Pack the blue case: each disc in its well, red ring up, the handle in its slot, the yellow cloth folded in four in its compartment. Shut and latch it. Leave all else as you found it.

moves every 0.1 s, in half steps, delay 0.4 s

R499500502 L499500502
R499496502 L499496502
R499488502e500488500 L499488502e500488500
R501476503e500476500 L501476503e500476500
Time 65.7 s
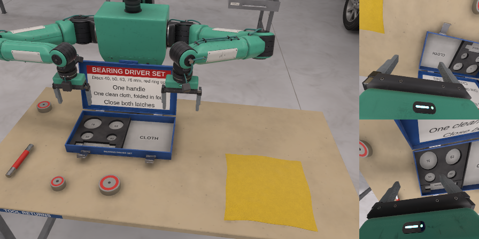C540 R400683489500600500600500496110e314639521 L506666464500600500400500505110e583624516

R501466503e501466498 L501464503e500466500
R499456502e501460498 L499456502e498460499
R500450500e501456498 L499450502e498458499
R499456502e501460498 L499456502e498460499
R501462503e500462500 L501460503e500462500
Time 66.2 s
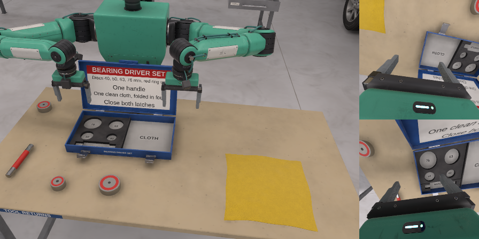C540 R400679489500600500600500495110e314636521 L506662464500600501400500505110e582621516

R501466503e500464500 L501464503e500464500
R499466502e500466500 L499466502e500466500
R499466502e500468500 L499466502e499466497
R499462502e501464498 L499462502e501462498
R501458503e500458500 L501460503e500458500
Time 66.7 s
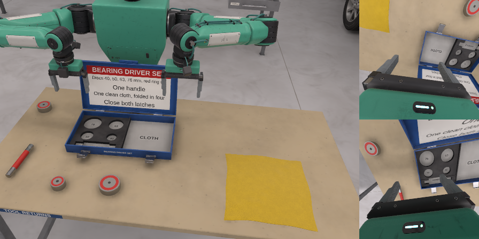C540 R400667489500600500600500496110e314625521 L506650464500600500400500505110e582610516

R501462503e500460500 L501462503e500462500
R499464502e500464500 L501462503e500464500
R499464502e500466500 L499464502e500464500
R499464502e500466500 L499466502e499466497
R501462503e501462498 L499462502e499462497
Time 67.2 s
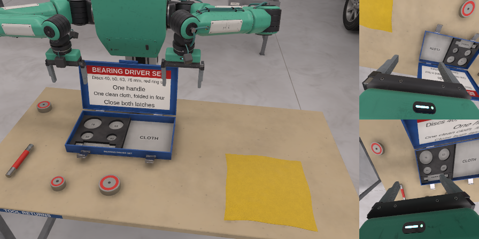C540 R400656489500600500600500495110e314614521 L506640464500600500400500505110e582600516

R501460503e500458500 L501460503e500458500
R501462503e500460500 L500462504e500460500
R499464502e500464500 L498464504e500462500
R499468502e500466500 L499468502e499464497
R499480502e500472500 L499478502e501472498
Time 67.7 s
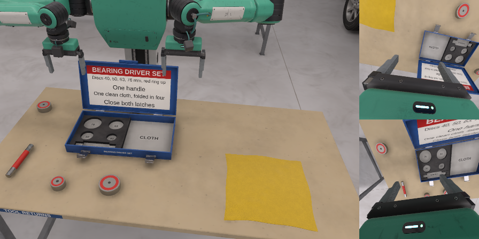C540 R400646489500600500600500495110e314604521 L506629464500600500400500505110e582589516

R499492502 L499490502
hold
hold
hold
L501498503
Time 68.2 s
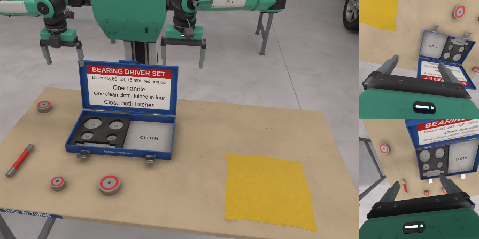C540 R400638489500600500600500496110e314594521 L506621464500600501400500505110e583579516

hold
B499508504
B498523511
B497538518
B496546522
B496547523
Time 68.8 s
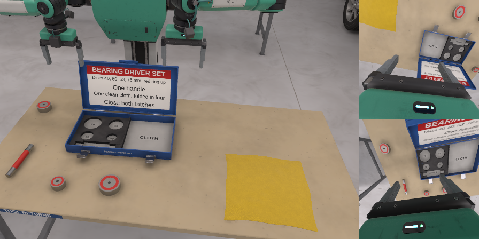C540 R401638489500600500600500496110e314594521 L506621464500600501400500505110e583579516

B497540519
B498525512
B499509505
hold
hold
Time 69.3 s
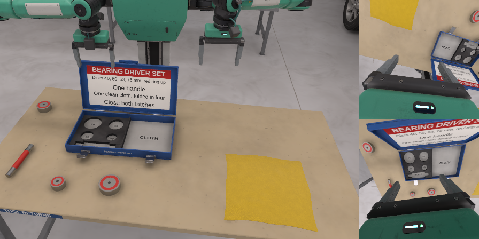C540 R432638486500600500600500503110e339594513 L540621470500600500400500498110e608579526

hold
hold
hold
hold
hold
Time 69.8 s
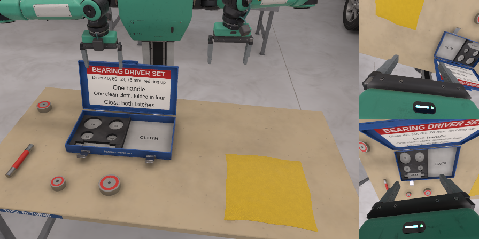C540 R436638486501600500600499504110e348594511 L544621471500600501400500497110e616579530

hold
hold
R495508491500514500500
R488518477500528500496
R480528461500544500500
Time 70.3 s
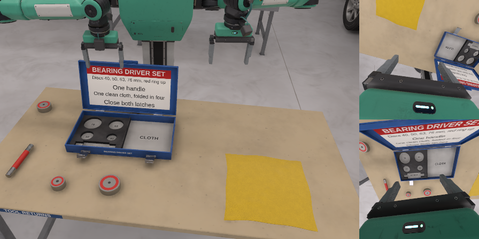C540 R437638486500600500600500504110e348594511 L545621471500600501400500497110e616579530

R474536450500558500500
R472540444500566500500
R470540443497568501495
R470542443497568501500
R473540442498566499500e503510497
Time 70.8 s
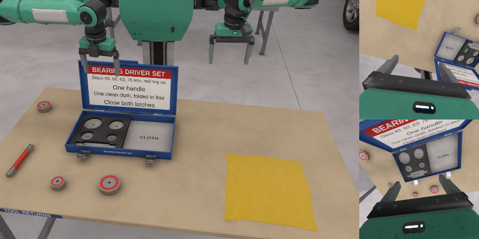C540 R435642481500600500599500484106e347596511 L545621472500600500400500497110e616579530

R473540442500568500500
R473540442500568500495
R471542442498568499500
R471542442497566501497
R471540442499568502500
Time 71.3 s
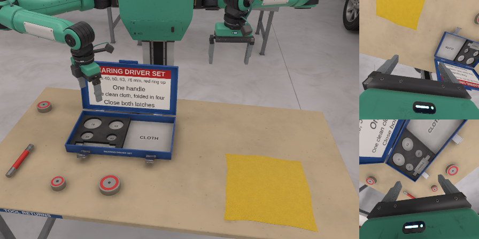C540 R426654463500600500565500424101e346600512 L545621471500600500400500497110e616579530

R473540442498568499500
R473540442498566499500
R471540442499568502495
R471540442497568501500e523510482
R473540442498568499497e526514481
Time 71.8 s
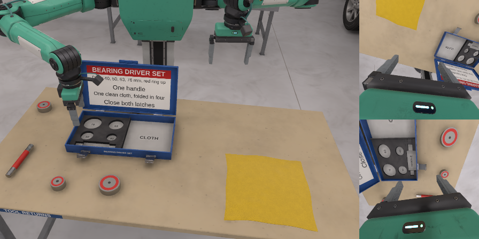C540 R418666446500600501504501400093e349606509 L545621472500600500400500497110e616579530

R473538442498566499500
R471540442499566502500
R471542440499568502500
R473544442498568499495
R474548445498566499500
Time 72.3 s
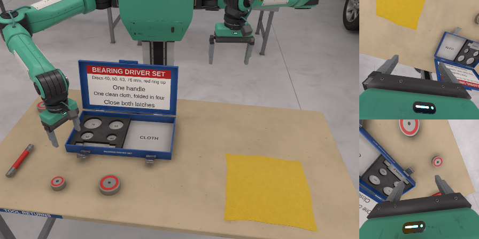C540 R410677430500600500442501418085e355610505 L545621471500600500400500497110e616579530

R476552450497558501500
R486548468497536501500
R496538489498514499500
R500524500
R499512502
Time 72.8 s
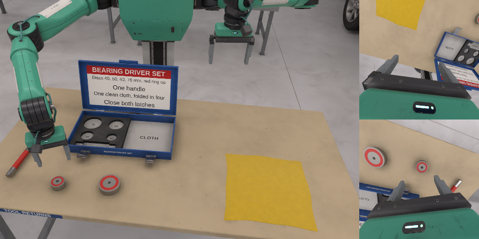C540 R402690413500600501405500469080e366617499 L545621472500600500400500497110e616579530

hold
R502502501
hold
hold
hold
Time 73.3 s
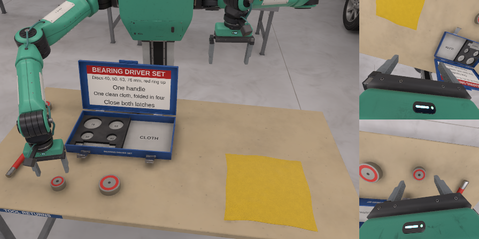C540 R401698410500600500402500480080e371622497 L545621472500600500400500497110e616579530

hold
R498498504
R500498504
hold
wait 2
R500516504
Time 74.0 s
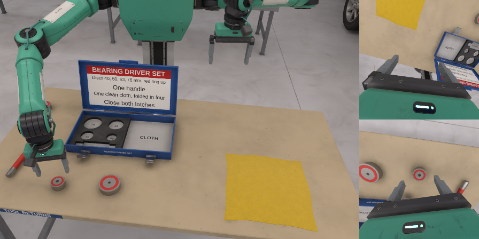C540 R401698410500600500402500480080e371622497 L545621471500600501400500497110e616579530

R501536507
R501548507
R500548504
R500544504
R499536502499502502460
R499522502499502502460
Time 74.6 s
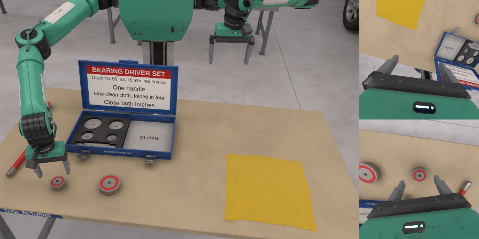C540 R401702411500600500402500480080e372624497 L545621472500600500400500497110e616579530

R502508501500500500465
hold
hold
hold
hold
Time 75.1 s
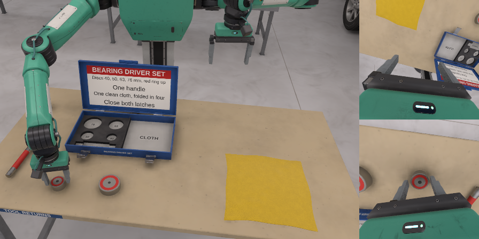C540 R401713412500600500402500480049e375629497 L545621471500600501400500497110e616579530

hold
R499478502
R498452504
R501420509
R504404521500502500500
R508416551500506500500
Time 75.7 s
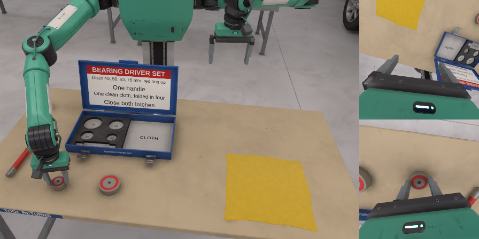C540 R401713412500600500402500480048e376629497 L545621472500600501400500497110e616579530

R516444585502510501500
R518474606503512499500
R521492613501512498500e430488551
R521500618502514501500e440490548
R522500616502514501500e447494547
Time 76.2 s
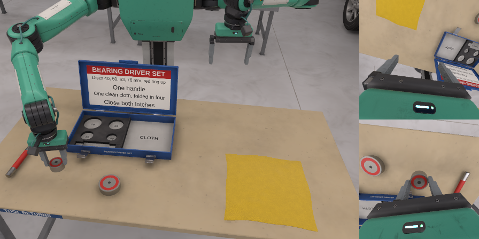C540 R402694417500600499402499482048e364619500 L545621471500600501400500497110e616579530

R523502619503514499500e452498547
R522502616503514499500
R521510609502512501500
R519524597500512500500
R513548566
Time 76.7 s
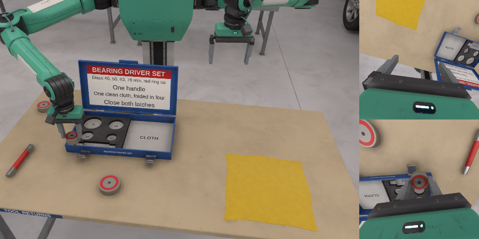C540 R409690450500600499400499496048e345616514 L545621472500600501400500497110e616579530

R505564533503504499500
R503560512
R501544503
R499526502
R498512504
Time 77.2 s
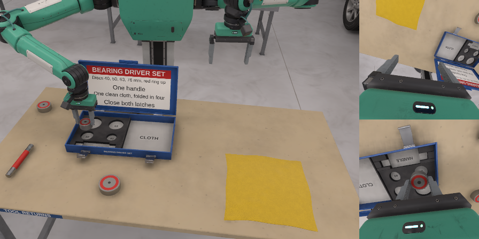C540 R413697474500600500400500505048e337618523 L545621472500600500400500497110e616579530

hold
hold
hold
R498500499e502494496
R494502499
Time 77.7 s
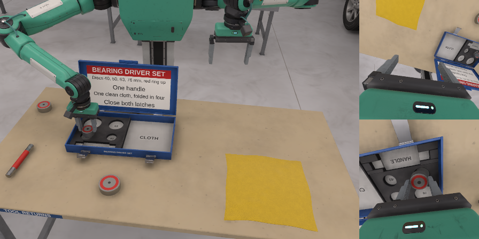C540 R413706474500600500400500506048e339623523 L545621472500600501400500497110e616579530

R492504499
R492504499
R494504499
R496508500
R497510501
R500510500
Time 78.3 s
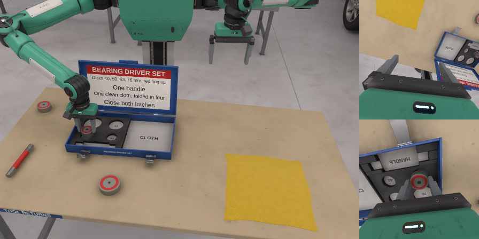C540 R412707474500600501400500506048e338623523 L545621471500600501400500497110e616579530

R502510501
R501510503
R501508503
hold
hold
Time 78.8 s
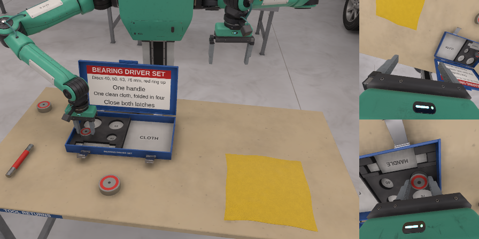C540 R411709473500600500400500506048e339623523 L545621471500600501400500497110e616579530

R499500502
hold
hold
hold
R499500502500500500511
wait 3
R501492503
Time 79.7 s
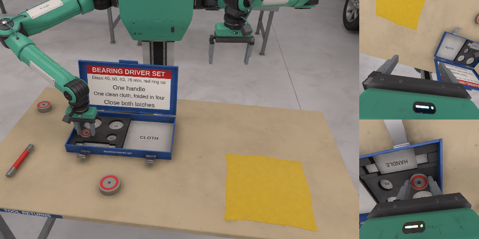C540 R411711473500600500400500506048e339624523 L545621472500600501400500497110e616579530

R501472503
R498448504
R492422508
R476418520499500502506
R447442542
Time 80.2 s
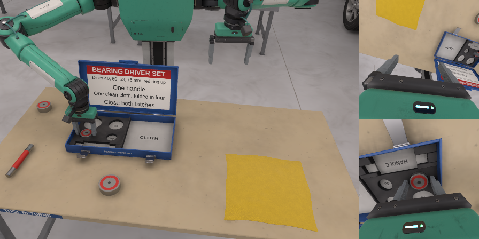C540 R411710474500600501400500506059e339624523 L545621471500600501400500497110e616579530

R424472561500500500506
R412492569
R409502570500500500506
R411506570
R412506569500500500505
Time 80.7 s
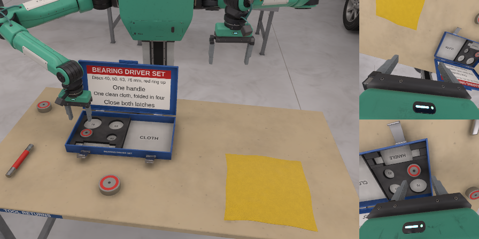C540 R405693478499600500400499506065e331616531 L545621471500600501400500497110e616579530

R409506570
R411506570500498500506
R412504569
R414506568500500500505
R418510565e498474591
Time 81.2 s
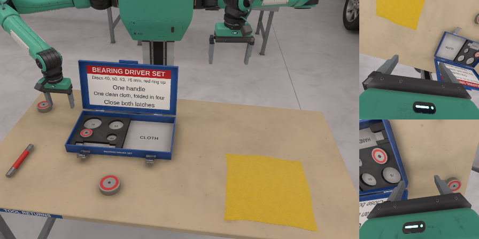C540 R380692497500600499400500506081e318610560 L545621471500600501400500497110e616579530

R431514553e503480573
R458520532
R482522516
R494516504
R497508503
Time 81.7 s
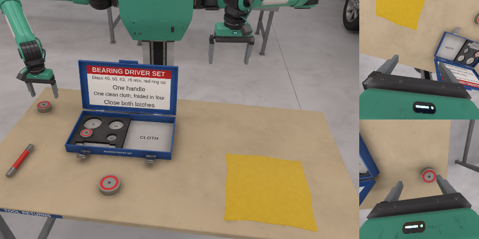C540 R356694515500600499400500505092e315600589 L545621472500600501400500497110e616579530

hold
hold
hold
R502500501
hold
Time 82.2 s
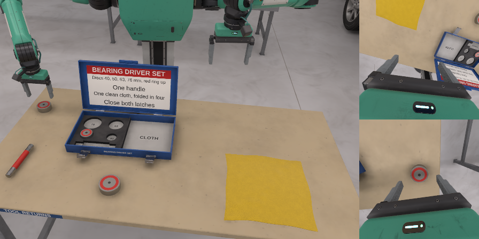C540 R350699519500600499400500505092e315599594 L545621471500600501400500497110e616579530

hold
R502500501
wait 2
R502516501
R504534502
R502544501
R500548500
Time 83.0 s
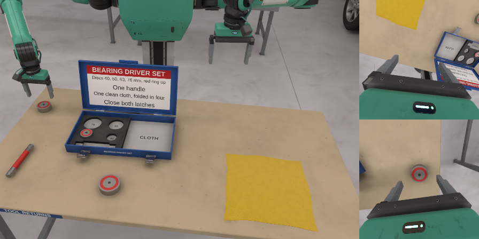C540 R350699519500600499400500505092e315599593 L545621471500600501400500497110e616579530

R499544502
R501534503500500500460
R501518503500500500460
R501508503500500500463
hold
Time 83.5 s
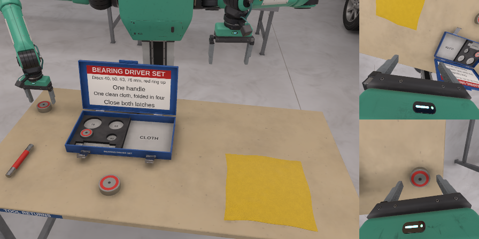C540 R350706519500600500400500505092e315601588 L545621471500600501400500497110e616579530

hold
hold
hold
hold
R501480503
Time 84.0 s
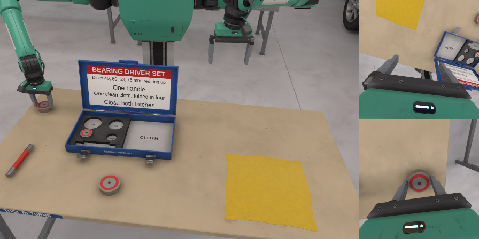C540 R350712519500600500400500505062e315602585 L545621472500600500400500497110e616579530

R502452501
R505420498
R513404490
R535418465
R557446438
R572474420
R578492416
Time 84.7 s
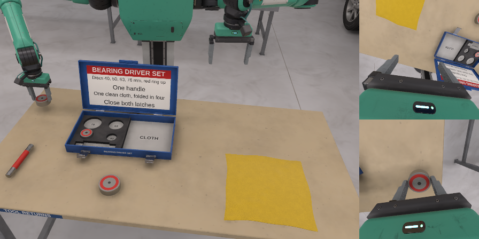C540 R351700519500600500400500505062e315599590 L545621472500600501400500497110e616579530

R581496417
R585498423e522526383
R593498436e529520388
R601496448
R608498466
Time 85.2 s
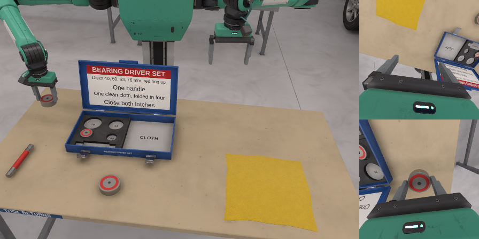C540 R368690500500600500400500505062e315605574 L545621471500600501400500497110e616579530

R613498481500500500500
R614498499
R614498512
R614498523
R613500527e561520424
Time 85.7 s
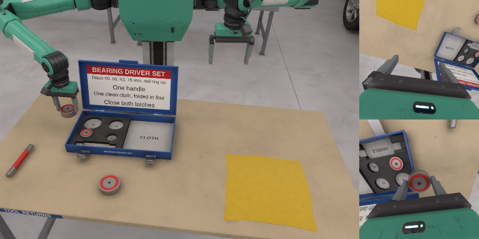C540 R392690485500600500400500505062e324612544 L545621471500600501400500497110e616579530

R604510525e566520428
R592522524
R560546517500500500500
R529564508
R507558503
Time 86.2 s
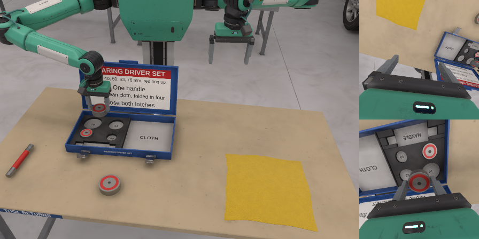C540 R427690489500600500400500506062e339619522 L545621471500600500400500497110e616579530

R501544503
R499524502
R499510502
R499504502
hold
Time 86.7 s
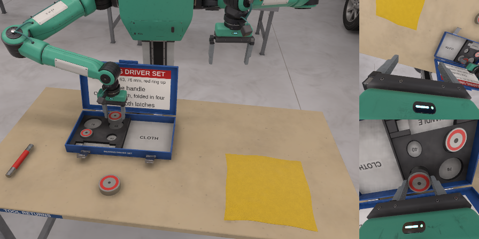C540 R438703492500600500400500506062e350628513 L545621471500600501400500497110e616579530

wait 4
R497498501
hold
hold
hold
R499500502
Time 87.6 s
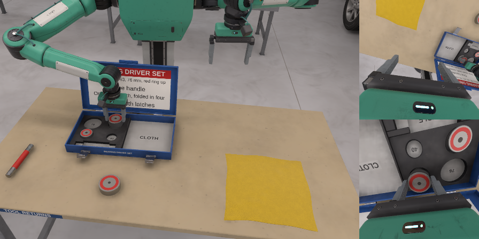C540 R439706492500600500400500506062e350630513 L545621471500600501400500497110e616579530

R497504501
R497508501
R499510502
R499510502
R499510502
R499510502
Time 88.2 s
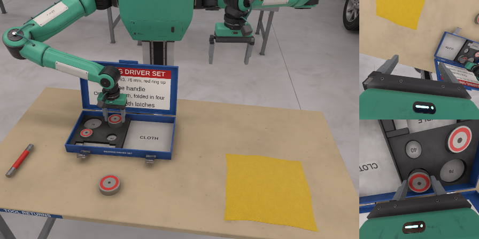C540 R438707492500600500400500506062e350630513 L545621471500600501400500497110e616579530

R499512502
R499508502
hold
hold
R499500502499500502510 L507512520500508500500
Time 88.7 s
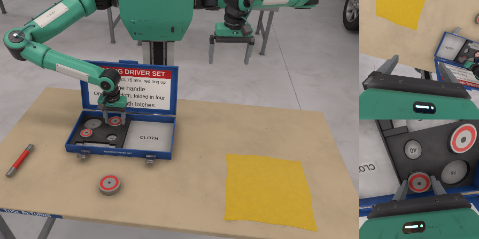C540 R438710492500600500400500506062e350631514 L545621471500600501400500497110e616579530

R499496502 L516528539500516500500
R501476503e498484495 L524546560500524500500
R502452501e493474495 L530558576500530500500
R501426492501498498500e492462494 L535562587500534500500
R501414477500494500507 L536564589500536500500
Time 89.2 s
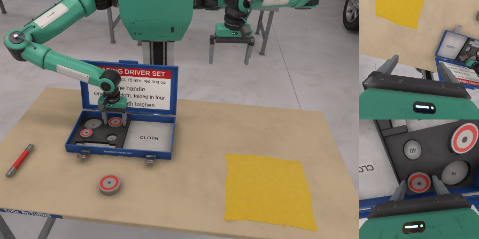C540 R438711492500600500400500506072e351632514 L546623474500600501400500501110e617580531

R507434442500488500500 L535564587500534500500
R511466409500482500505 L531560579500532500500
R513488388500480500500 L526548561500526500500
R512500386500478500505 L516532544500518500500
R511504387500478500500e552490461 L508516523
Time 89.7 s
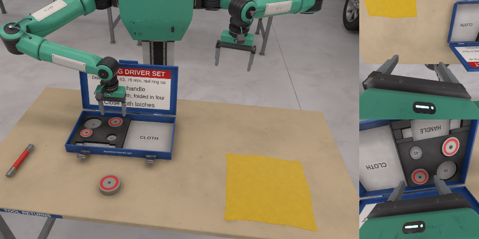C540 R438694487500600500400500502079e350624512 L555639496500600500405500531110e629589547

R510504387498478499506 L501504507
R511502383498478499500
R512504386498480499505
R514502386498480499500
R513504388498478499505
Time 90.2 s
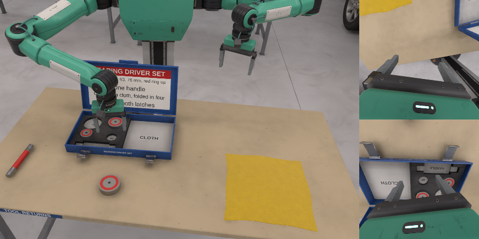C540 R442692457499600500402500482095e361621503 L560649508500600499412500547110e636596562

R511506394498478499500
R510510402497482501500
R505516433497488501500
R502522466497494501500
R499518487
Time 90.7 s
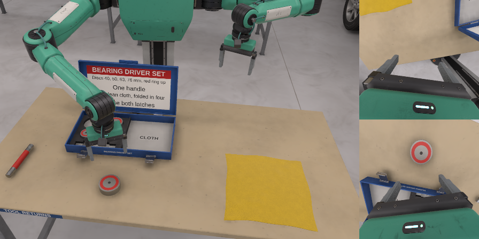C540 R445693425500600501407500463105e380621493 L560649507500600500412500547110e635596562

R500510496498498499500
hold
hold
hold
hold
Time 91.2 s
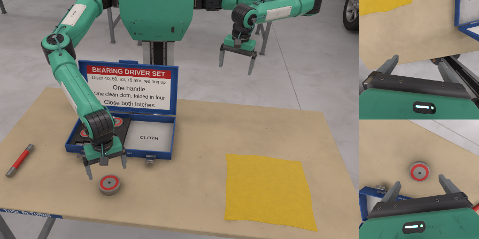C540 R447697412500600500411500455105e397623488 L560649507500600500412500547110e635596562

hold
L498500504
hold
L498500504
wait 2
R499518502
R499538502
R499550502
R498550499
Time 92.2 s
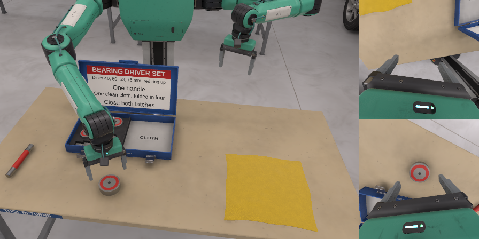C540 R447698412500600500411500455105e397623488 L560649508500600500412500547110e636596562

R499546502
R500538500498500499460
R499522502500500500460
R499508502500500500468
hold
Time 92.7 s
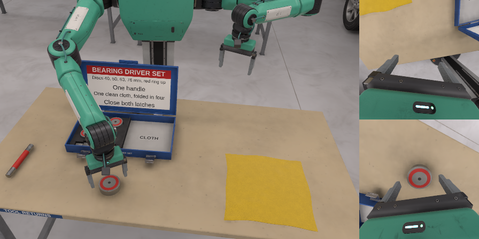C540 R447709412500600500411500455105e401628489 L560649508500600500412500547110e636596562

hold
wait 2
R499478502
R498452504
R497420507
R494402519500504500500
